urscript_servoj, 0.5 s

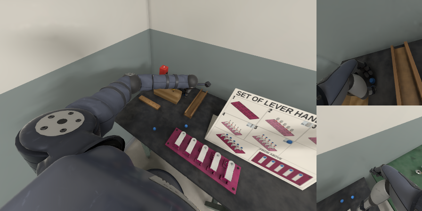R joints 52 62 -12 56 72 -71 36, 617 -614 1127, 38 57 -73, 70 -69 -17, 96, tips 15 -12 123, 21 106 124, 4 106 125, -13 107 122, -28 104 102. L joints 67 28 -80 74 34 -75 82, 674 193 900, 0 0 -100, -88 -48 0, 32, tips 15 -23 124, 24 -70 125, 6 -70 125, -10 -40 66, -21 -39 60. Torso joints 756. Base. Head 35 52. Camera 112 43 1460, 50 35 -79, 57 -82 0
servoj([0.9015, 1.0867, -0.2169, 0.9791, 1.2493, -1.2355, 0.6359]) # right
rq_move(0) # right
set_thumb([0.015, -0.012, 0.123]) # right
set_index([0.021, 0.106, 0.124]) # right
set_middle([0.004, 0.106, 0.125]) # right
set_ring([-0.013, 0.107, 0.122]) # right
set_little([-0.028, 0.104, 0.102]) # right
servoj([1.1623, 0.4867, -1.3989, 1.2923, 0.5929, -1.3103, 1.4266]) # left
rq_move(169) # left
set_thumb([0.015, -0.023, 0.124]) # left
set_index([0.024, -0.070, 0.125]) # left
set_middle([0.006, -0.070, 0.125]) # left
set_ring([-0.010, -0.040, 0.066]) # left
set_little([-0.021, -0.039, 0.060]) # left
set_torso([0.756])
set_base([0.000, 0.000, 0.0000])
set_head([0.6106, 0.9097])

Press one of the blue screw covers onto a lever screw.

servoj([0.9036, 1.0854, -0.2181, 0.9775, 1.2480, -1.2356, 0.6354]) # right
servoj([1.1518, 0.4837, -1.4007, 1.2826, 0.5842, -1.2979, 1.4302]) # left
rq_move(184) # left
set_thumb([0.015, -0.028, 0.124]) # left
set_index([0.024, -0.066, 0.125]) # left
set_middle([0.006, -0.066, 0.125]) # left
set_base([0.000, 0.000, 0.0001])
